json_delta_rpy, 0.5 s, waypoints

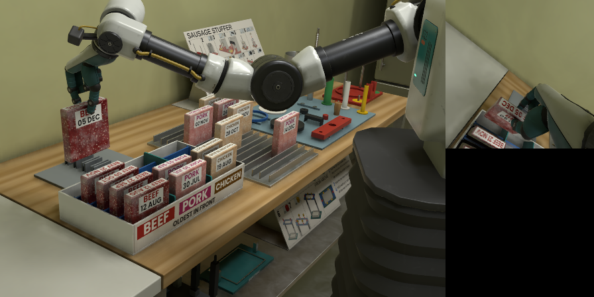R 696 -168 251, -3 1 -100, 87 -50 -3, 9, tips 16 29 124, 15 61 125, 7 45 63, -10 43 56, -22 41 51. Base. Camera 329 911 638, 6 -92 -39, -99 -9 6

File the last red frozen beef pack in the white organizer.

{"arm": {"position": {"x": -3.0, "y": -0.7, "z": 2.4}, "rotation": {"roll": 0.0, "pitch": -0.1, "yaw": 0.0}, "grip": 0.00, "thumb": {"thumb_x": 0.6, "thumb_y": 13.6, "thumb_z": -3.8}, "index": {"index_x": 1.8, "index_y": -13.9, "index_z": -4.5}, "middle": {"middle_x": 0.0, "middle_y": 0.1, "middle_z": 0.0}, "ring": {"ring_x": -0.1, "ring_y": 0.3, "ring_z": -0.2}, "little": {"little_x": 0.8, "little_y": -0.8, "little_z": 0.6}}, "base": {"forward": 2.2, "left": 0.6, "turn_left": 0.0}}
